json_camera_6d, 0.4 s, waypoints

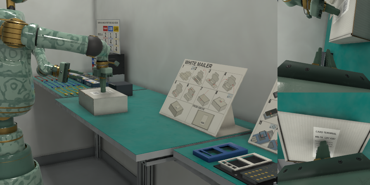R -187 -13 1866, 2 98 21, 70 14 -70, 0. L -328 -96 2009, 98 18 0, -18 97 17, 14. Base. Camera 450, 0 -98 -20
{"right": {"position": [-0.187, -0.013, 1.866], "rotation": [0.715, -0.156, 0.682, 0.699, 0.137, -0.702], "gripper": 0.000}, "left": {"position": [-0.328, -0.096, 2.009], "rotation": [-0.034, 0.164, -0.986, -0.176, 0.970, 0.167], "gripper": 0.014}, "base": [0.000, 0.000, 0.000]}

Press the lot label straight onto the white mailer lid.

{"right": {"position": [-0.219, -0.007, 1.852], "rotation": [0.716, -0.142, 0.684, 0.699, 0.142, -0.701], "gripper": 0.000}, "left": {"position": [-0.338, -0.124, 2.046], "rotation": [-0.011, 0.201, -0.980, -0.178, 0.964, 0.200], "gripper": 0.014}, "base": [0.000, 0.000, 0.000]}
